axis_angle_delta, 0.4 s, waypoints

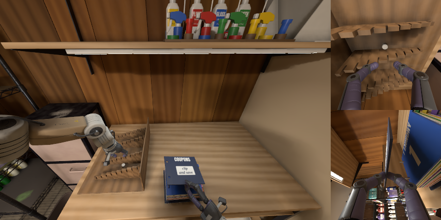R 338 -108 969, 83 55 1, -8 14 -99, 0, tips 0 -6 145, 0 8 146. L 516 250 938, 30 1 -96, 0 100 1, 34, tips 0 26 146, 0 -25 147. Base. Head -2 32. Camera 105 -4 1504, 85 -3 -53, -3 -100 0

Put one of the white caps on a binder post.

right position: -0.5 -0.2 -3.7; rotation: -0.79 -0.45 -0.41 10.2; thumb: 0.0 2.6 -1.7; index: 0.0 -3.8 -2.8
left position: 0.0 -0.1 -0.2; gripper: 3.4; thumb: 0.0 0.0 0.0
base: 0.0 0.0 0.0
head: 0.1 0.1
